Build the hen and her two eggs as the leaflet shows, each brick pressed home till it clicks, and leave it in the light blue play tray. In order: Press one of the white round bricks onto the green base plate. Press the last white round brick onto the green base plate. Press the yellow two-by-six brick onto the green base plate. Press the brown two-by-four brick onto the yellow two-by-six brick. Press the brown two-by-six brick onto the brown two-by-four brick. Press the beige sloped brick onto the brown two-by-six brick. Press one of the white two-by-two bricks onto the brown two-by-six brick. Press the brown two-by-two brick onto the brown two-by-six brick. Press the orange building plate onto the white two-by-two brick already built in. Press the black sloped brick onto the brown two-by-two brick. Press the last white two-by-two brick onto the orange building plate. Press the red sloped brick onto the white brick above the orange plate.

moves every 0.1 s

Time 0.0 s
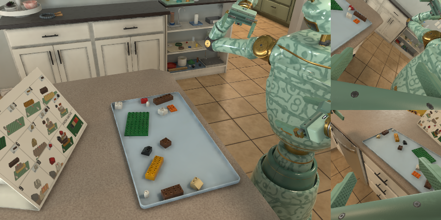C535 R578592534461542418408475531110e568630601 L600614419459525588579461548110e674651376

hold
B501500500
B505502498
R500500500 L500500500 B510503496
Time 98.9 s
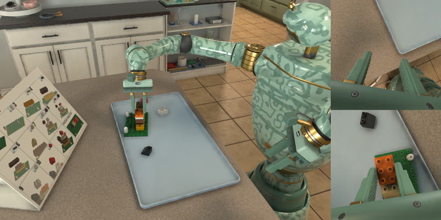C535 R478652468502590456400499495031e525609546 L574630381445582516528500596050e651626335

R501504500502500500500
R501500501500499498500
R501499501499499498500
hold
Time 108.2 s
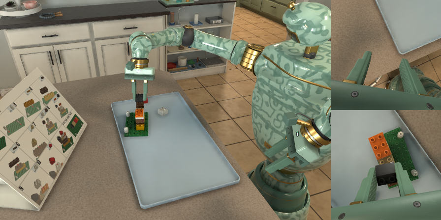C535 R478644480497594466400500508031e528603551 L573631381445582516528500596050e651626335

R498506514500486500500
R499510511500490500500
R499512508500494500500
R500508504
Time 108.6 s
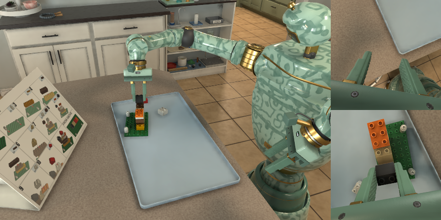C535 R477648484502594466400500495031e528605553 L573631381445582516528500596050e651626335

R501503502
hold
hold
R500503501
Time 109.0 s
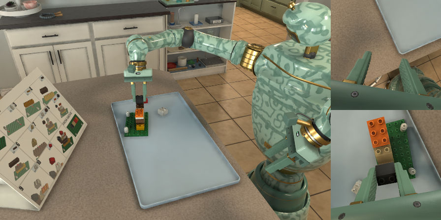C535 R477649485502594466400500495031e529605553 L573631381445582516528500596050e651626335

R500506501
R502507501
R503505501
R500502502
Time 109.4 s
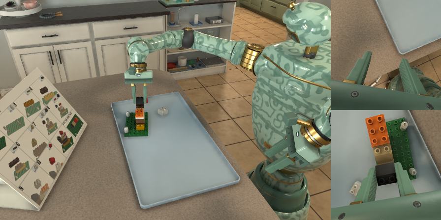C535 R478651485501594465400499495031e529606554 L573631381445582516528500596050e651626335

R498502502500500500500
R498501500
R498500498
R501500498
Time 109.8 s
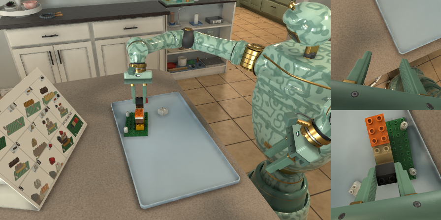C535 R477651485501594465400500495031e529606553 L573630381445582516528500596050e651626335

R504500499
R504501501
R501501502
R498502501
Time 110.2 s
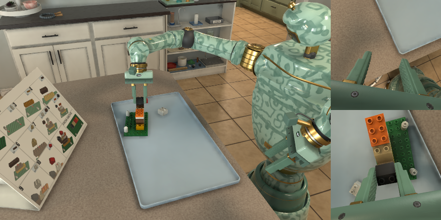C535 R477651485501594465400499495031e529607554 L574631381445582516528500596050e651626335

R497501499
R501501499
R504502500
R503507500502500499500
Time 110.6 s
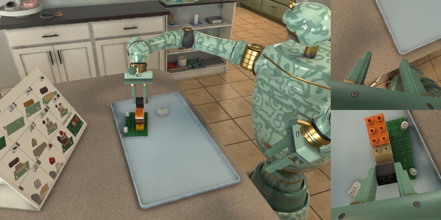C535 R477651485500594465400499495031e529607554 L573631381445582516528500596050e651626335

R500513499503500498500
R500513499501500499500
R502511499499500500500
R502511499500500500500
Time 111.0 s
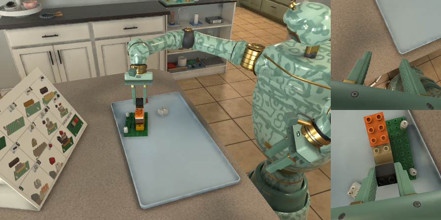C535 R477652485500594465400498496031e529607554 L574631381445582516528500596050e651626335

R501508499502500500500
R501504500502500499500
R501500500500500498500
R501499500
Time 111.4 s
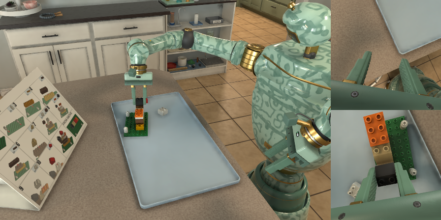C535 R477652485500594466400499496031e529607554 L573631381445582516528500596050e651626335

R501499500499500499500
hold
hold
R501499500
R501499500499500499514
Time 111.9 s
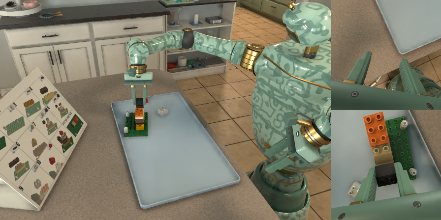C535 R477652485501594466400499495032e529607554 L573630381445582516528500596050e651626335

R501499500499500499512
R501499500500500500500
hold
R500497500
